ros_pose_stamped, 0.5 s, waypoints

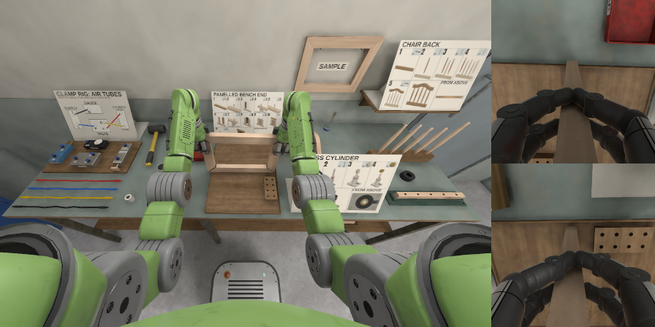R 609 -154 195, 1 10 -100, -100 0 -1, 0, tips 19 -3 146, 18 8 146, -18 15 146, -18 -20 146. L 611 194 204, 3 -6 -100, 100 1 3, 0, tips 18 5 146, 18 -6 146, -18 -17 146, -18 18 145. Base. Head 0 54. Camera 101 1 785, 59 0 -81, 0 -100 0
right_pose: {position: {x: 0.6094, y: -0.1537, z: 0.1950}, orientation: {x: -0.708, y: 0.705, z: 0.032, w: 0.037}}
right_gripper: {position: 0.0000}
right_thumb: {thumb_x: 0.0187, thumb_y: -0.0031, thumb_z: 0.1459}
right_index: {index_x: 0.0184, index_y: 0.0080, index_z: 0.1461}
right_middle: {middle_x: -0.0184, middle_y: 0.0147, middle_z: 0.1459}
right_ring: {ring_x: -0.0184, ring_y: -0.0205, ring_z: 0.1462}
left_pose: {position: {x: 0.6111, y: 0.1937, z: 0.2043}, orientation: {x: 0.705, y: 0.708, z: -0.010, w: 0.031}}
left_gripper: {position: 0.0000}
left_thumb: {thumb_x: 0.0184, thumb_y: 0.0048, thumb_z: 0.1457}
left_index: {index_x: 0.0184, index_y: -0.0064, index_z: 0.1455}
left_middle: {middle_x: -0.0184, middle_y: -0.0171, middle_z: 0.1460}
left_ring: {ring_x: -0.0184, ring_y: 0.0177, ring_z: 0.1453}
base: {forward: 0.0000, left: 0.0000, turn_left: 0.000}
head: {pan: 0.001, tilt: 0.944}

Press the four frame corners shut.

right_pose: {position: {x: 0.6138, y: -0.1543, z: 0.1916}, orientation: {x: -0.707, y: 0.705, z: 0.031, w: 0.035}}
right_thumb: {thumb_x: 0.0185, thumb_y: 0.0057, thumb_z: 0.1417}
right_index: {index_x: 0.0184, index_y: -0.0050, index_z: 0.1401}
right_middle: {middle_x: -0.0184, middle_y: 0.0030, middle_z: 0.1414}
right_ring: {ring_x: -0.0184, ring_y: -0.0063, ring_z: 0.1417}
left_pose: {position: {x: 0.6162, y: 0.1920, z: 0.1980}, orientation: {x: 0.704, y: 0.709, z: -0.017, w: 0.039}}
left_thumb: {thumb_x: 0.0183, thumb_y: -0.0025, thumb_z: 0.1425}
left_index: {index_x: 0.0184, index_y: 0.0052, index_z: 0.1405}
left_middle: {middle_x: -0.0184, middle_y: -0.0037, middle_z: 0.1415}
left_ring: {ring_x: -0.0184, ring_y: 0.0058, ring_z: 0.1414}
head: {pan: 0.002, tilt: 0.943}
